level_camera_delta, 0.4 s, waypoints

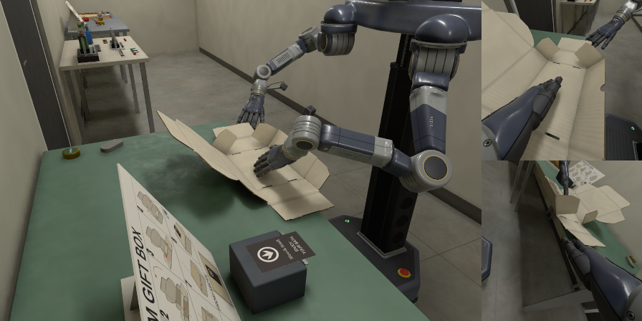R 53 569 1316, -3 100 -9, -32 -10 -94, 29, tips 56 104 75, 27 143 96, 5 153 103, -17 142 101, -40 122 85. L 140 526 918, 38 83 40, 86 -16 -49, 30, tips 56 -104 74, 27 -144 97, 4 -154 102, -18 -145 97, -40 -123 85. Base. Camera 1328, -1 48 88, 100 2 0

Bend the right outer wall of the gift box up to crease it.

R495443470489482502501t500500500i499498502m499500498r500503497l501501499 L507512499498500488499t500500500i499500500m500501500r489529521l501500500 B500500500
